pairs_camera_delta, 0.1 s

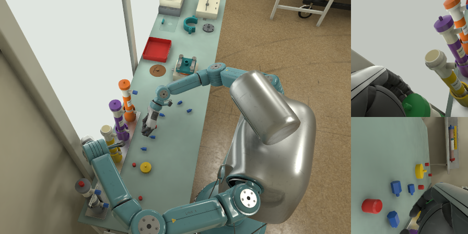R -169 63 1422, -63 45 63, 4 83 -55, 14, tips 18 26 107, 17 67 107, 6 44 74. L -306 140 1066, -2 55 83, 67 63 -40, 44, tips 20 -17 124, 21 -77 125, 3 -75 125. Base. Camera 1254, 3 -55 -83

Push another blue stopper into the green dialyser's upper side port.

R: position x=+1 y=+5 z=+7 grip=+1 thumb thumb_x=+0 thumb_y=+0 thumb_z=+0 index index_x=+0 index_y=-1 index_z=+0 middle middle_x=+0 middle_y=+0 middle_z=+0 | L: position x=-1 y=+1 z=+0 rotation rx=+0.5 ry=-4.8 rz=-6.4 grip=-15 thumb thumb_x=-10 thumb_y=-35 thumb_z=-11 index index_x=+0 index_y=+25 index_z=-6 middle middle_x=+2 middle_y=+12 middle_z=-3 | base forward=+0 left=+0 turn_left=+0.0
